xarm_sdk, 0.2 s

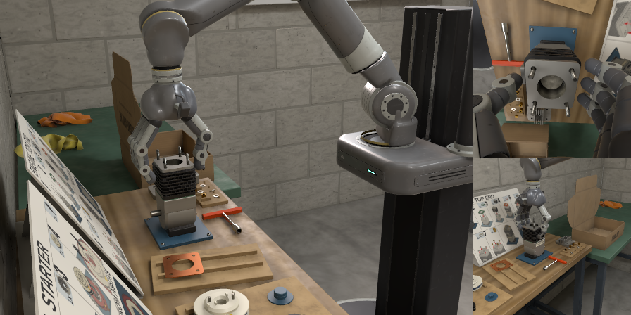R 647 53 1004, 0 0 -100, 100 0 0, 89, tips 0 -57 176, 30 55 178, 0 55 178, -30 55 178. Base. Camera 898 1036 1364, -35 -88 -33, -92 38 -2
arm.set_servo_cartesian([647.2, 53.5, 1004.3, 179.8, -0.2, 90.2])
arm.set_gripper_position(499)
arm.move_thumb(0.0, -57.5, 175.9)
arm.move_index(30.3, 55.1, 178.1)
arm.move_middle(0.0, 55.3, 178.4)
arm.move_ring(-30.3, 55.1, 178.1)
base.move(0.0, 0.0, 0.0)

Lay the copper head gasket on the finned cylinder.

arm.set_servo_cartesian([647.3, 53.5, 1010.4, 179.9, -0.3, 90.3])
arm.set_gripper_position(505)
arm.move_thumb(0.0, -58.0, 175.8)
arm.move_index(30.3, 55.0, 178.1)
arm.move_middle(0.0, 55.7, 178.4)
arm.move_ring(-30.3, 55.1, 178.0)
